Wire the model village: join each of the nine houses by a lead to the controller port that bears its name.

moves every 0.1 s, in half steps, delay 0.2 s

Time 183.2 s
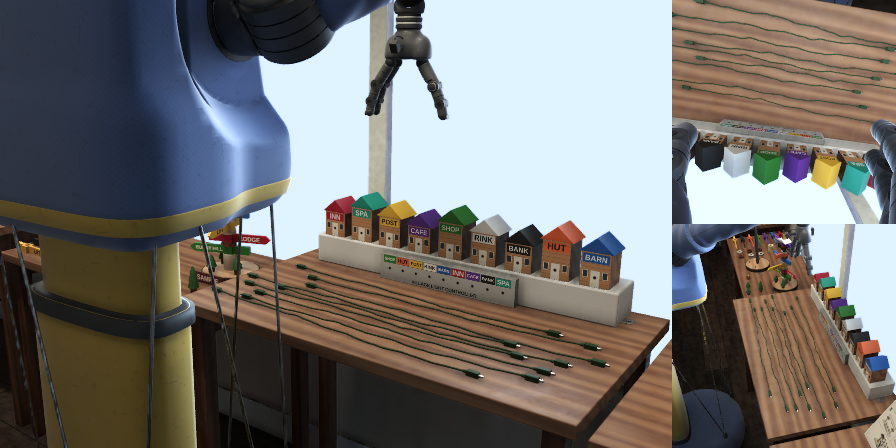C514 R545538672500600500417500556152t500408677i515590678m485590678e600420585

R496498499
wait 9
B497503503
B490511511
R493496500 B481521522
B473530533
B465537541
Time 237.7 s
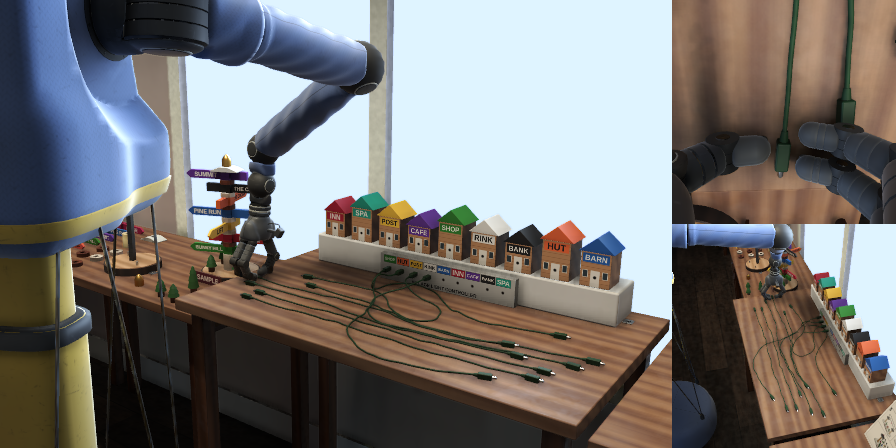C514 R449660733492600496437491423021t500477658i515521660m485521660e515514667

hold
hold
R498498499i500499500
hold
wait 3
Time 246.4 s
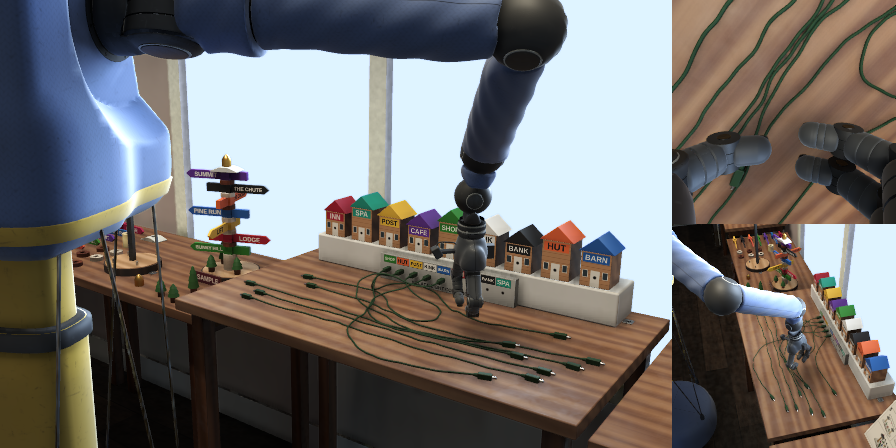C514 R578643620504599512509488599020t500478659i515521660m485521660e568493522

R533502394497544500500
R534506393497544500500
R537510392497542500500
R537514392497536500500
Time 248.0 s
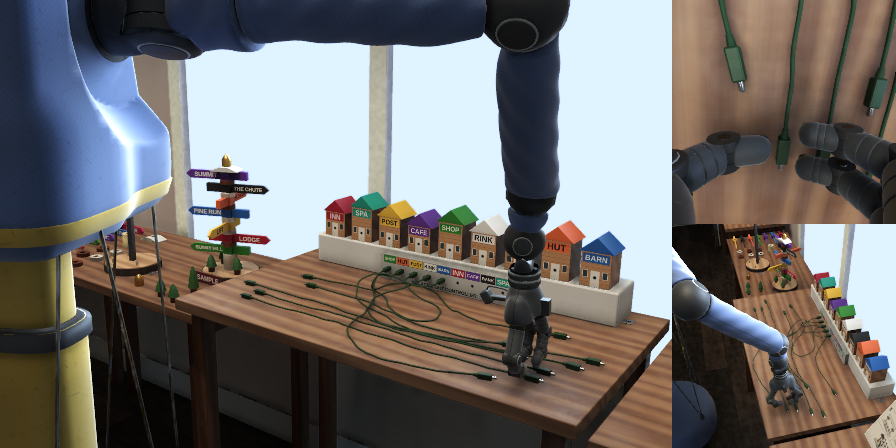C514 R595654574508600505558491581020t500478659i515521660m485521660e561487501

R505514496
R500514497
R497510500
R497506500
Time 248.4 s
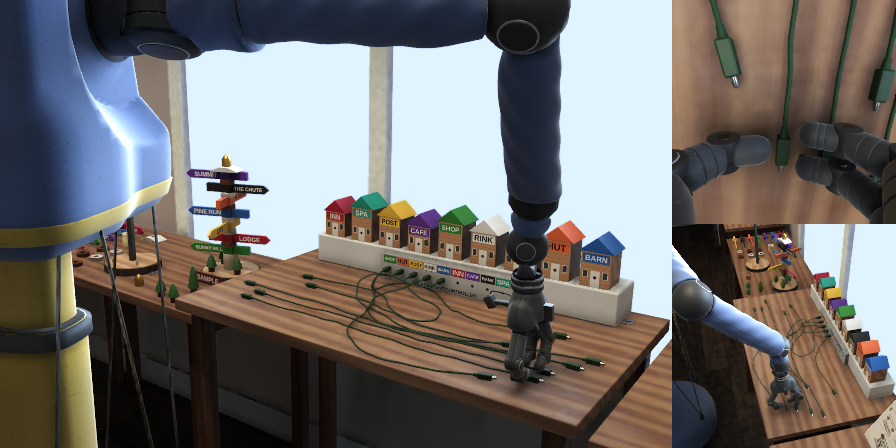C514 R596658574508600505560491580020t500478659i515521660m485521660e562488504

hold
hold
R498498499
hold
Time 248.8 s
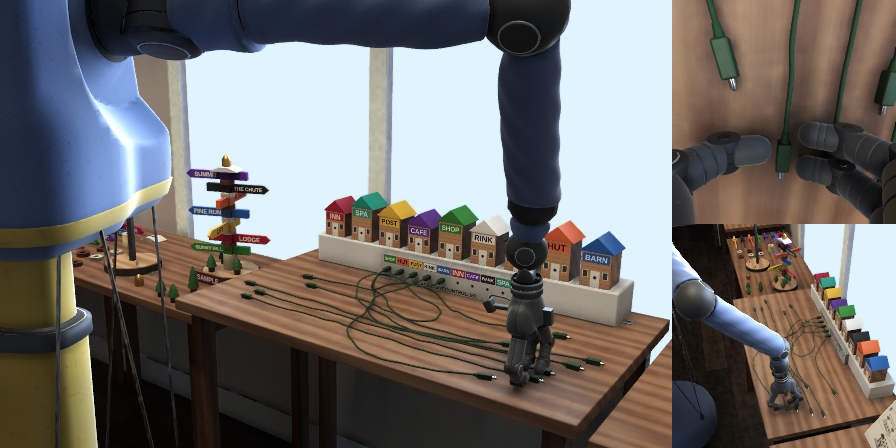C514 R596659574508600505560491580020t500478659i515521660m485521660e563488505

Rt500504500i500496500m500496500
Rt500505500i500495500m500495500
R498498499500500503500i500495500
Rt500504500i500495500m500495500
R498496499500500500500t500503500i500495500m500496500
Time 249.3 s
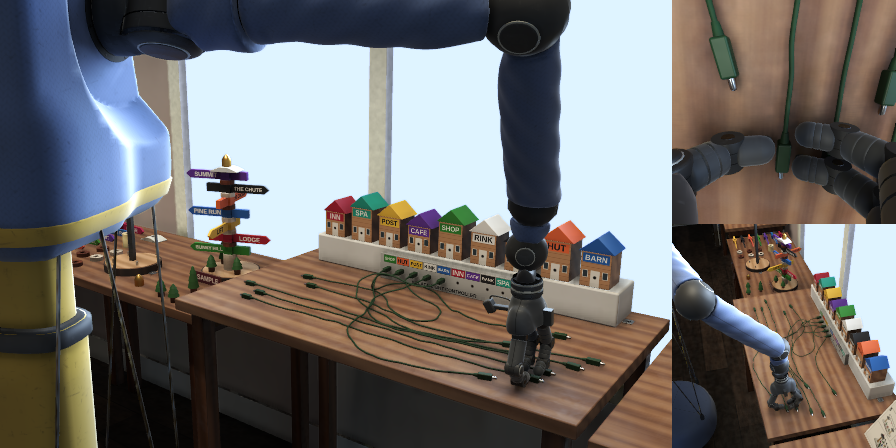C514 R596659574508600505560491580013t500482659i515517660m485517660e563488505

Rt500503500i500495500m500496500
R498498499t500498500i500495500m500501500
Rt500500499i500499500m500499500
Rt500506496i500495497m500495497
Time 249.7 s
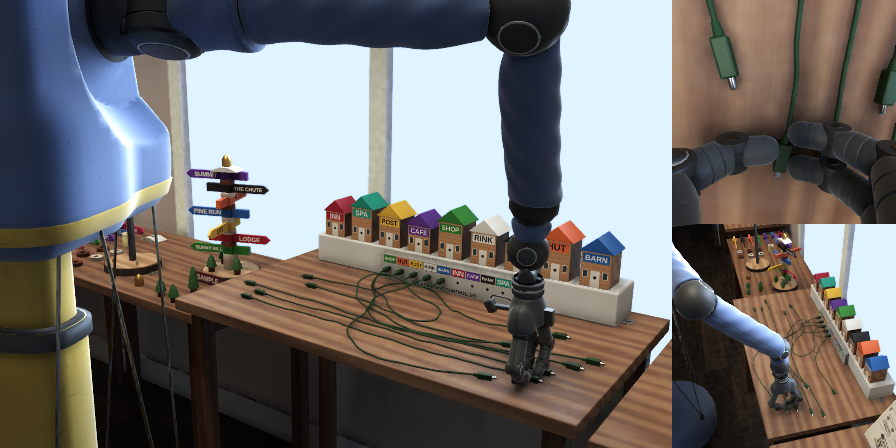C514 R596659574508600505560492580006t500484659i515512660m485514660e563488505

Rt500513493i500491495m500489495
Rt500514492i500490494m500488494
Rt500514492i500490494
R497494500t500515490i500488493m500487493
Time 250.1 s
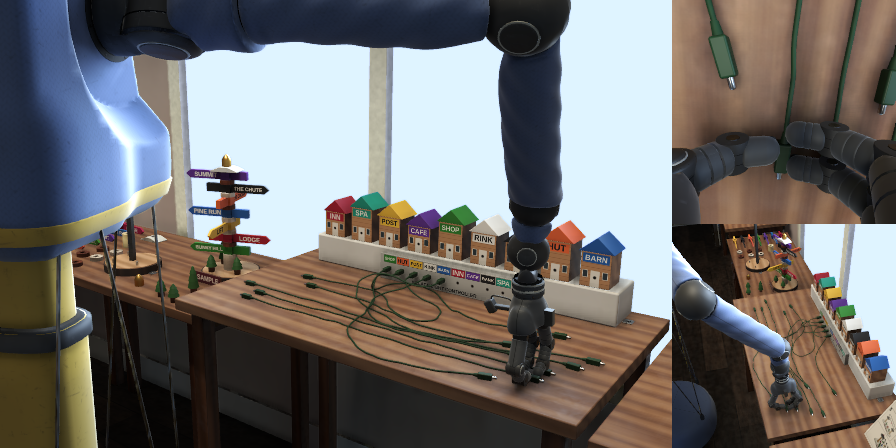C514 R596659574508600505560491580004t500485658i515510660m485513659e563488505

R490480513t500516490
R484466531500498500500i500487493m500486493
R477460560500490500500
R471462584500480500500
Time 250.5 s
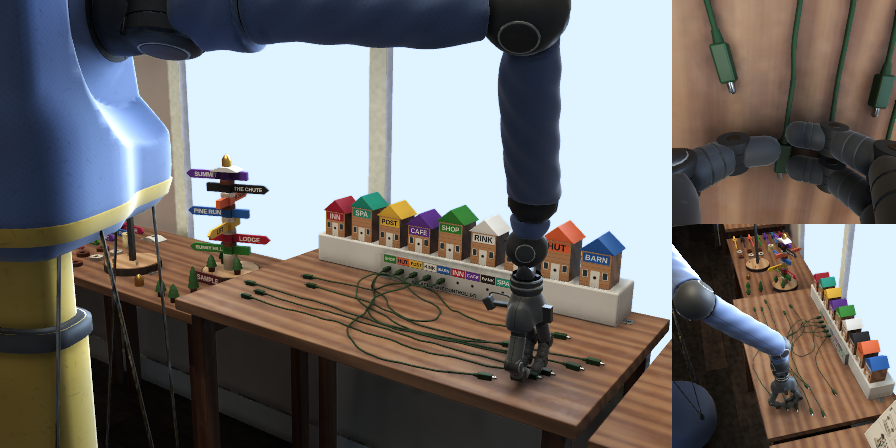C514 R595656577508600505559491580004t500486659i515511660m485513659e563488504

R472468599501468498500
R471474604503458500500
R475478602503454500500
R480480598503452500500
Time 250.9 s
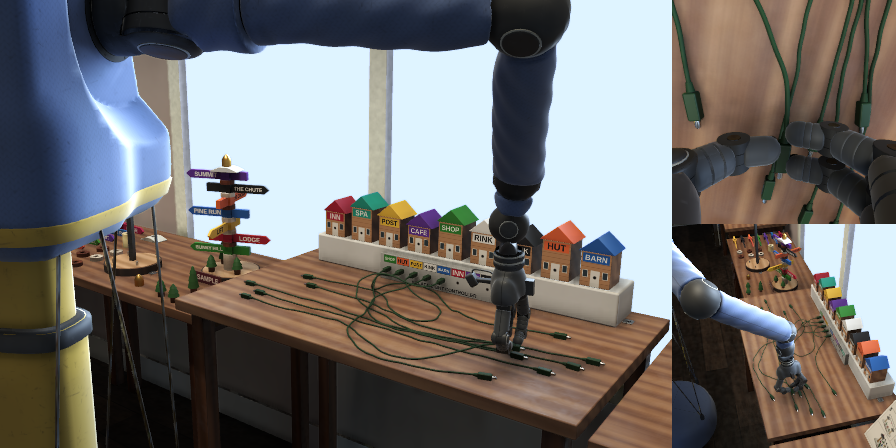C514 R589650597507599508540490591004t500485659i515510660m485513660e565490511

R484482596503450500500
R487484593504448501500
R485486592504448501500
R483488591504448501500
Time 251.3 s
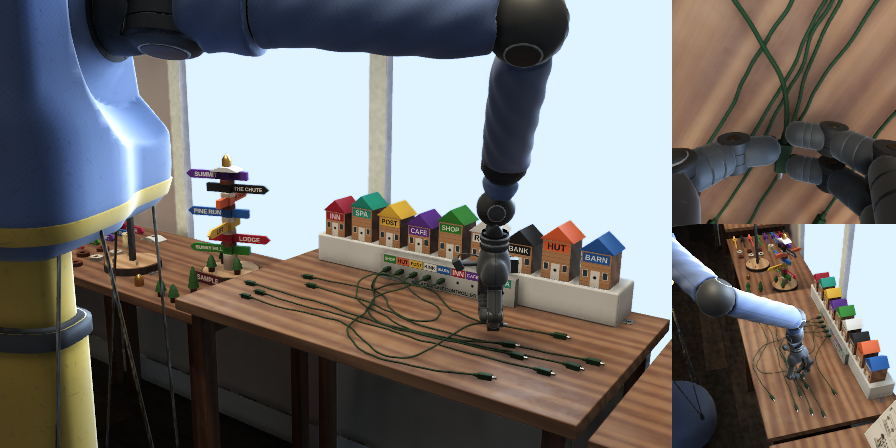C514 R586646618503599511504488599004t500485659i515510660m485513660e569493523

R479490590503448500500
R478492591503448500500e513514578
R475496592504450501500e511512584
R473496598504448501500
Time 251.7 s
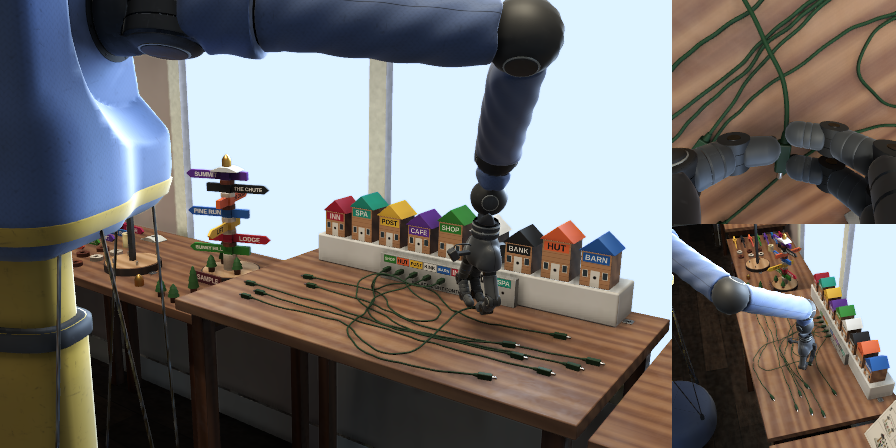C514 R582645637497599514467486593004t500485659i515510660m485513660e571497537

R470502598502448501500
R471506596502452501500
R472510602503454502500
R476514603503458502500e493520618
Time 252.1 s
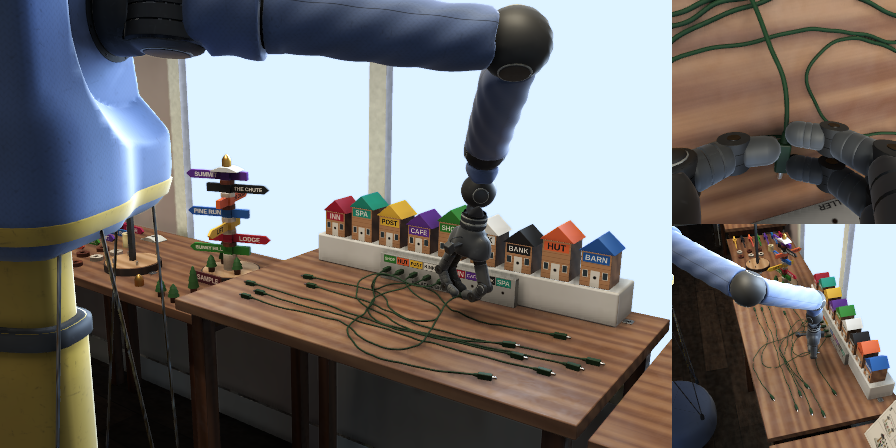C514 R576646659491599513435484574004t500485659i515510660m485513660e572500557

R485518595503472500500
R495516582501484498500
R505512559
R511506539
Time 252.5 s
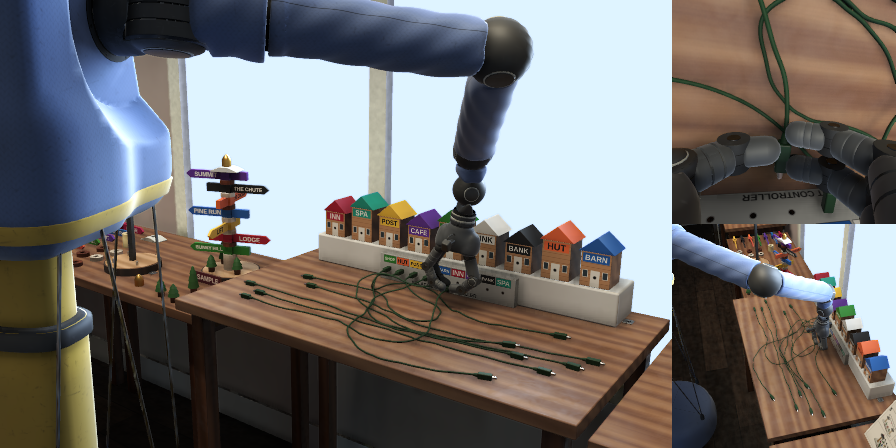C514 R573651679486598512420482557004t500485659i515510660m485513660e570504579

R509502515
hold
R497496498
hold
